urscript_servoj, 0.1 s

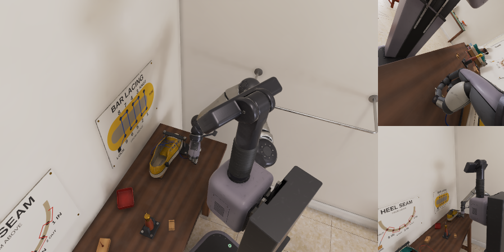R joints 120 45 23 109 -25 -46 -115, 359 -146 27, 0 0 -100, -52 86 0, 0, tips 15 33 91, 16 43 92, 6 38 52, -9 37 47. Torso joints 744. Base. Camera -161 426 1098, 48 -49 -73, -71 -71 0
servoj([2.0935, 0.7797, 0.3985, 1.9005, -0.4395, -0.7963, -2.0072])
rq_move(255)
set_thumb([0.015, 0.033, 0.091])
set_index([0.016, 0.043, 0.092])
set_middle([0.006, 0.038, 0.052])
set_ring([-0.009, 0.037, 0.047])
set_torso([0.744])
set_base([0.000, 0.000, 0.0000])

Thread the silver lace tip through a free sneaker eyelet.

servoj([2.0105, 0.7812, 0.4074, 1.8711, -0.4494, -0.7543, -2.0489])
rq_move(253)
set_thumb([0.015, 0.045, 0.083])
set_index([0.018, 0.033, 0.086])
set_base([0.000, 0.000, 0.0002])
